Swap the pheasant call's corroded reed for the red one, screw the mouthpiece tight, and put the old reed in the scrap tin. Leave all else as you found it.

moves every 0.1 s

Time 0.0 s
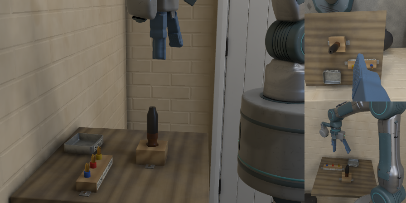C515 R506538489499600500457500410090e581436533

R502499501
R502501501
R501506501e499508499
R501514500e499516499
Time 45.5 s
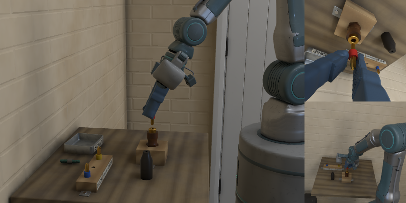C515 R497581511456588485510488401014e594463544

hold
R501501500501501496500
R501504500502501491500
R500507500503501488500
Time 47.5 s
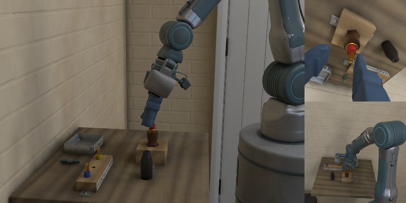C515 R497587510468594489507491401046e585465541

R504466495497497509500
R504471481499495503500
R503482463502492494500
R502498448507490484500
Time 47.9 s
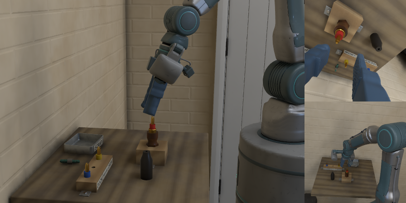C515 R498577500469594487515491402046e591464542

R502511442510489479500
R503524445511489478500
R503532454510491481500
R503534472506494488500
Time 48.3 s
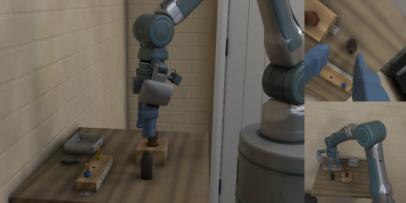C515 R499587480497600500527500404046e571471526

R503530488502497494500
R503518499
hold
hold
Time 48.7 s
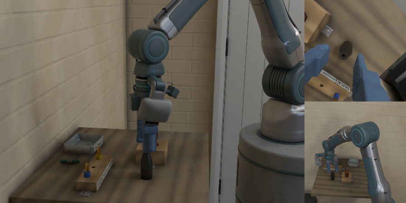C515 R499594479500600500528500404046e565475521

hold
hold
R500507501
R500516502
R500526503
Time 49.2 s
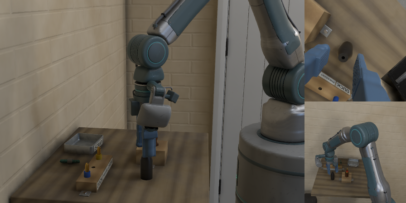C515 R499597479500600500528500404046e563476520

R500529503
R500526504
R501519504
R501509503
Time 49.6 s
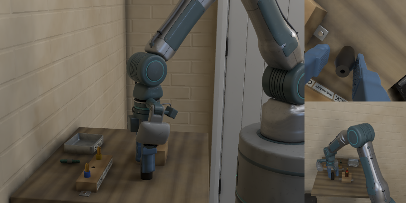C515 R498608480501600500528500404046e558480518

hold
hold
hold
R501498500500500501460
R501498500500500501460
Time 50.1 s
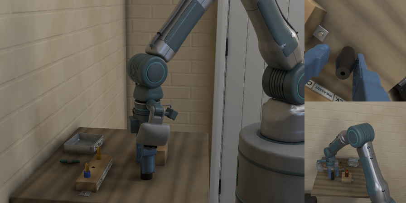C515 R498608480500600500528500404045e558480518

R501499500500500500460
R501499500500500500462
hold
hold
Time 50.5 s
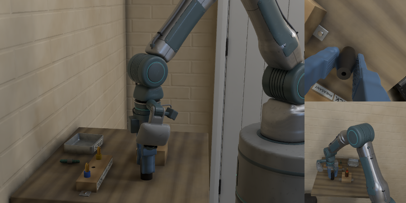C515 R498608480500600500528500404030e558480518

R502492501500494500500
R503479503500482500500
R504460504500467500500
R505443506500452500500
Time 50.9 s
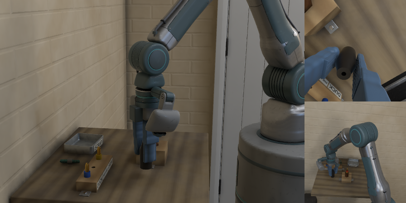C515 R499601481499600500550500413030e562477520

R505436508500442500500
R505439512500438499500
R505449517500437499500
R504460522500437499500
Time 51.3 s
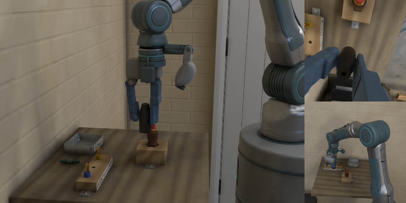C515 R501576486500600499599500489030e573470529

R503471529500437500500
R502481534501437500500
R501488538501437500500
R501494541500436500500
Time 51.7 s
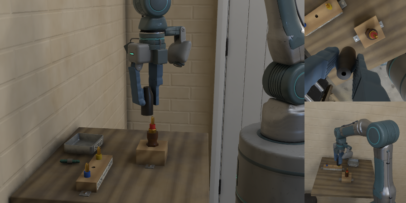C515 R501569500500600500573500569030e579467536

R501497543500436500500
R501498544500436501500
R501504536500447501500
R501514524500465501500
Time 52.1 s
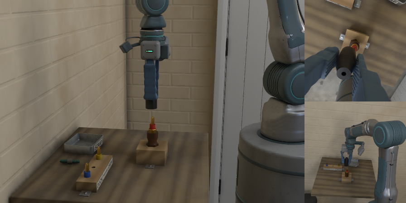C515 R501570516500600499502501600030e583465541

R502517511501483500500
R501510504
hold
R502499500500500501500
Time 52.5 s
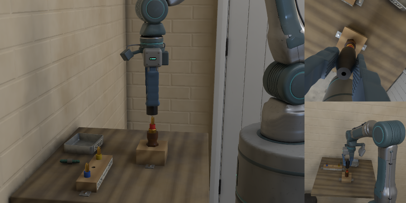C515 R501574517500600500493500600030e581466541

hold
hold
R501507501
R501516501
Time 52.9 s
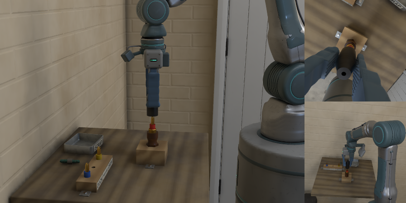C515 R501576517500600500493500600030e581466541

R501524501
R501524501
R502519501
R502512501500502500500
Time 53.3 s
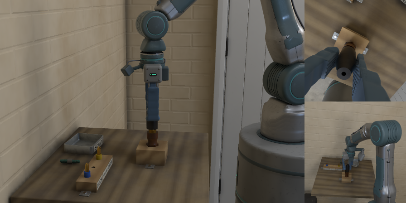C515 R501585517500600500493500600030e576467540

R504505500500514500500
R505500499500530500500
R508500498500547500500
R508500497500558500500
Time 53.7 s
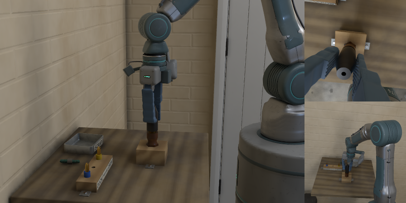C515 R502586517500600500539500592030e577467539

R508500496500563500500
R507500494500564500500
R505500493500564500500
R504500492500564500500
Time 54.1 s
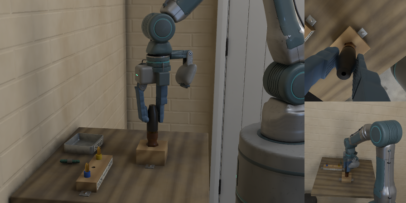C515 R504586514499600500596500529030e578467539

R502500492500564500500
R500500492500565500500
R498500493500565500500
R497500494500564500500
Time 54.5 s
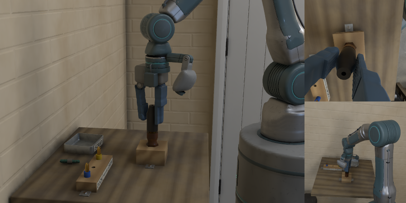C515 R504586511500600500583500444030e577467538

R495500495500564500500
R494500496500565500500
R493500498500565500500
R493500500500564501500
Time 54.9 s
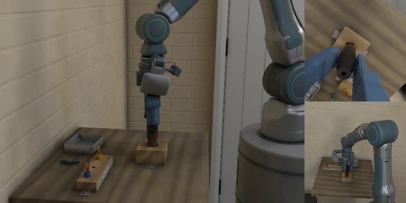C515 R501586510500600500509500400030e575468537

R493500502500564501500
R493500504501565500500
R494500505501565500500
R496500507501564500500
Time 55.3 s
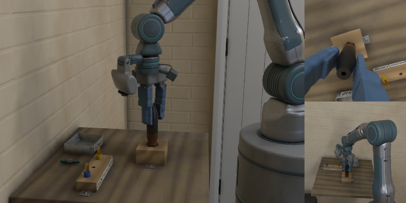C515 R498586511501600500436500423030e572469537

R498500508501564501500
R499500509501564500500
R501500509501565500500
R502500509501565500500
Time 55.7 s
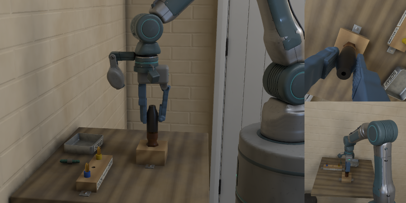C515 R497586514500600499401500512030e572469538

R505500509501564500500
R506500508501562499500
R506500506501554499500
R506500504501543499500
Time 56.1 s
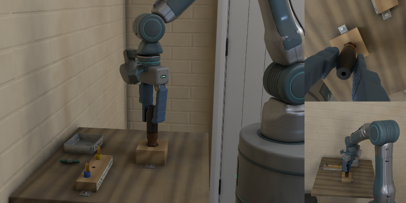C515 R499586517500600500439500580030e574468539

R504500503500525500500
R503500502500510500500
hold
hold
R501500501501500500511
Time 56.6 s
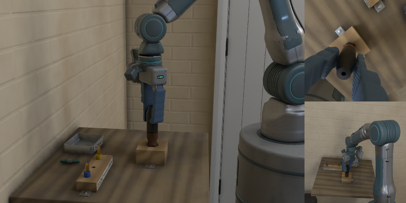C515 R499586517499600499452500588030e574468539

hold
hold
hold
R501498500500497500500
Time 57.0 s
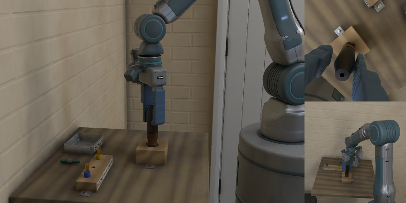C515 R499587517500600500452500588041e574468539

R499498500500485500500
R496498499500470500500
R495499497500454500500
R495498494499443500500
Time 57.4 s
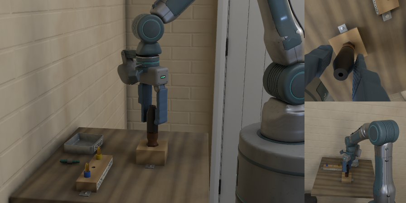C515 R497587516500600500424500565041e573469538

R497498491499437500500
R499499490499436500500
R501499490500436500500
R503499491500436500500
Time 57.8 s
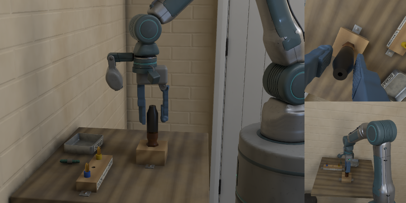C515 R496587513500600500401500483041e571469537

R506498492499436500500
R508498493499436500500
R510498494499436500500
R511499495499436500500
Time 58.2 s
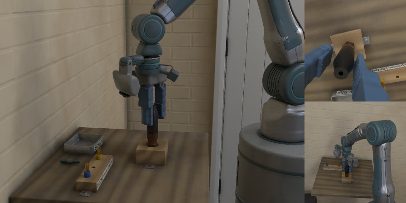C515 R499586509500600501451500413041e573469536

R511499498499436500500
R511499501499436500500
R511498503499436500500
R511498504500436500500
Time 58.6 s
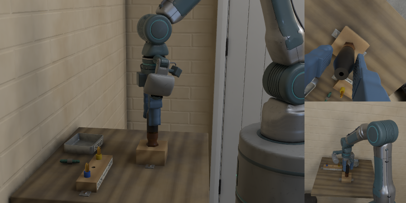C515 R503586509500600500537500407041e576468537

R510499507500436500500
R508499508500436500500
R505499510499436500500
R503499510500436500500
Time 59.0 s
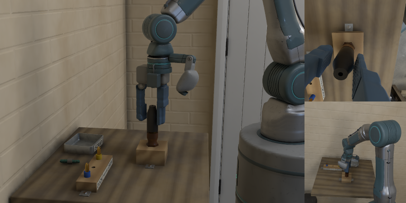C515 R505586512500600500595500470041e578467538

R501499511500436500500
R500498510500436500500
R498498510500436500500
R495498509500435500500
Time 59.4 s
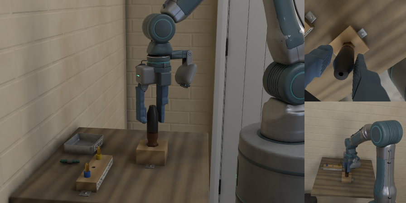C515 R505586516500600500584500555041e578467540

R493499507500435500500
R492499505500438500500
R493499502500446501500
R495499499500457501500
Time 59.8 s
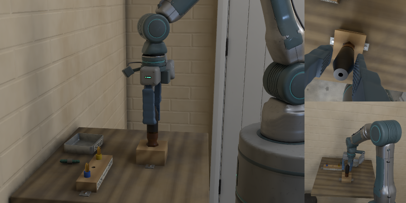C515 R501586518500600500514500599041e576467540

R498498498500475501500
hold
R501499501500499500500
R501499501
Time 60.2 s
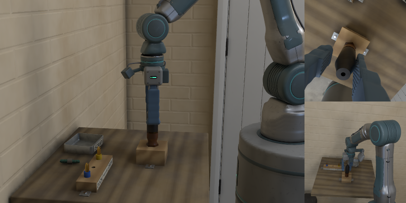C515 R501586517500600500492500600041e575468539

hold
R501498500500500500460
hold
hold
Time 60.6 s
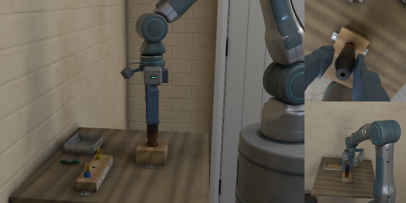C515 R500586517500600500492500600030e575468539

hold
hold
hold
R503499500500508500500
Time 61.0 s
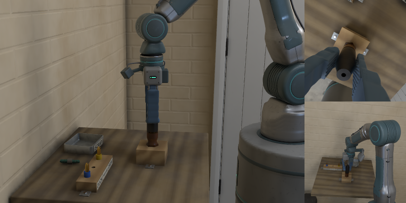C515 R500586517500600500492500600030e575468539

R505499500500522500500
R507499499500539500500
R508499498500553500500
R508499496500561500500
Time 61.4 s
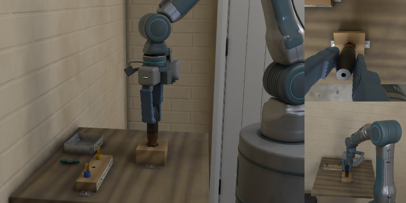C515 R503586517500600500548500587030e577467539

R508500495500564500500
R506500494500564500500
R505500493500564500500
R503500492500564500500
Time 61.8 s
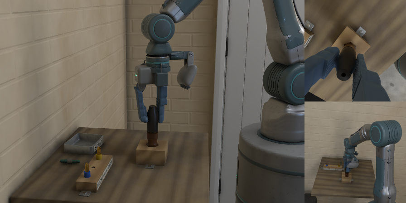C515 R505586514500600500598500518030e578467539

R501500492500564500500
R499500493500564500500
R497500493500564500500
R496500494500564500500
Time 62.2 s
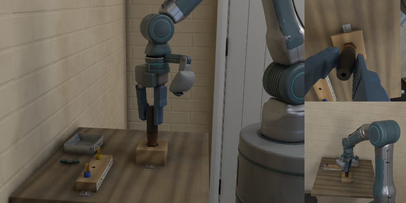C515 R504586511500600500583500444030e577467538

R495500496500564500500
R494500497500564500500
R493500499501564500500
R493500501501564500500
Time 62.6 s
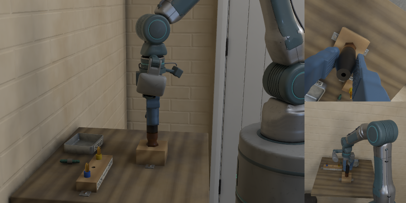C515 R501586510500600500498500400030e575468537

R493500503500564500500
R494500505500564500500
R495500506501565500500
R496500507501565500500
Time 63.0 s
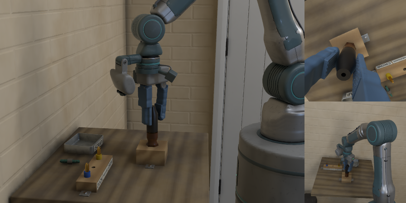C515 R498586511500600500421500439030e572469537

R498500508501564500500
R500500509500564500500
R501500509500564500500
R503500509500564499500
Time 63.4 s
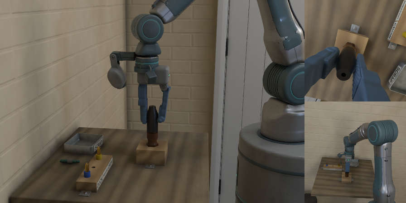C515 R497587514499600500403500523030e572469538

R505500508501564499500
R506500507501559500500
R507500505500549500500
R505500504500534500500
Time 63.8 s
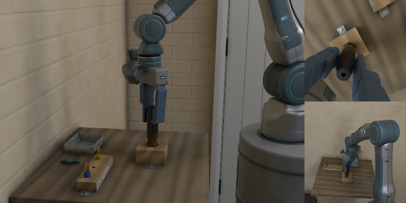C515 R499587517499600500445500584030e574468539

R503500502500517499500
hold
hold
hold
R502499501500499500511
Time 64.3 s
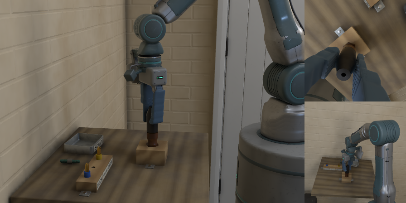C515 R499587517500600500453500588030e574468539

hold
hold
R501499500500500500500
R500499500500492500500
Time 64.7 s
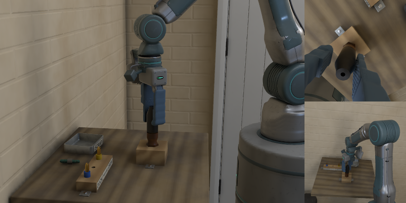C515 R499587517500600500452500588041e574468539

R497499500500478500500
R495499499500461500500
R494499496499447500500
R496498493499439500500
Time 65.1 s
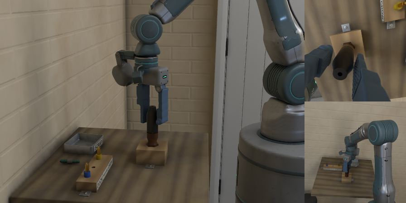C515 R497587516500600500412500547041e572469538

R498498491499437500500
R501499490500436501500
R503499490499436501500
R505499491499436500500
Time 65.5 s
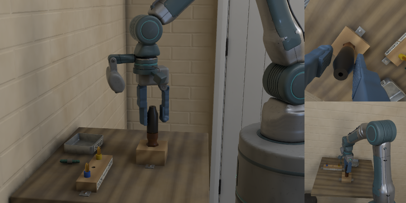C515 R496587512500600500404500472041e571469537

R506498492499436500500
R508499493500436500500
R510498495499436500500
R511498497499436500500
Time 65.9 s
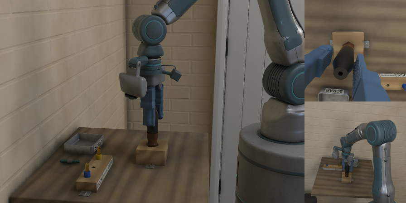C515 R499587509500600500472500404041e573469536

R512499500499436500500
R512499501500436500500
R511498503500436500500
R510499505499436500500
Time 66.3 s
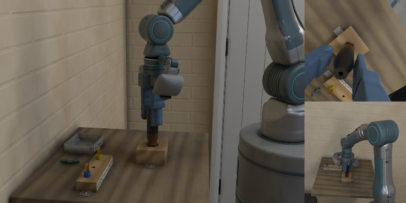C515 R504587510500600500557500418041e576468537

R509499508499436500500
R507499510500436500500
R505498510500436500500
R502499510500436500500
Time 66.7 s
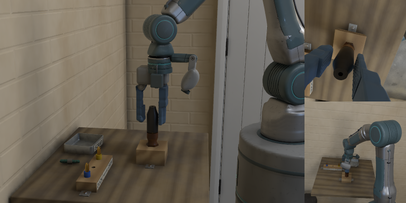C515 R506587513500600500598500481041e578467538

R500499511500436500500
R498499511500436500500
R496498510500436500500
R494499508500436500500
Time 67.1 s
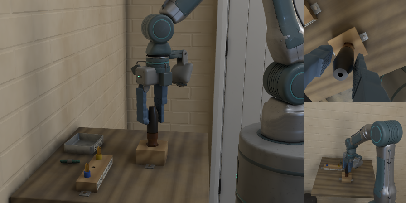C515 R504587517500600500569500572041e578467540

R493499506500436500500
R493499503500441500500
R494498500500450501500
R496499498500466501500
